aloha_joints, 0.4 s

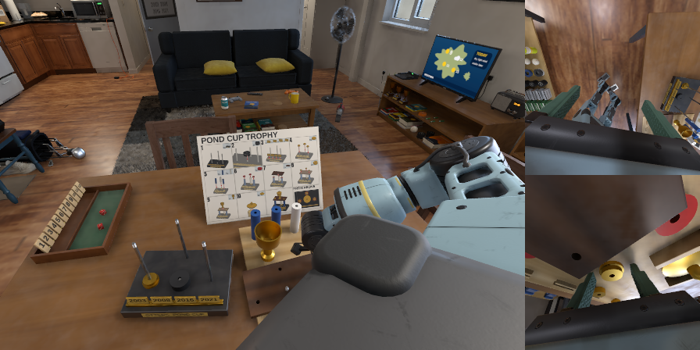R joints 69 77 -97 110 69 -79 10, 228 -477 775, -38 -22 -90, 50 -87 0, 62. L joints 139 62 -87 131 -57 104 -68, 298 261 1200, 0 1 -100, 64 -77 -1, 110. Torso joints 480. Base. Head -46 37. Camera 122 -63 1416, 56 -57 -60, -72 -70 0
[2.432, 1.087, -1.524, 2.278, -0.996, 1.815, -1.179, 1.00, 1.210, 1.351, -1.701, 1.917, 1.207, -1.375, 0.166, 0.56, 0.480, 0.000, 0.000, 0.000, -0.800, 0.641]

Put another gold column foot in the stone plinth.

[2.432, 1.087, -1.525, 2.277, -0.996, 1.814, -1.180, 1.00, 1.208, 1.351, -1.700, 1.919, 1.206, -1.374, 0.169, 0.22, 0.480, 0.000, 0.000, 0.000, -0.800, 0.641]
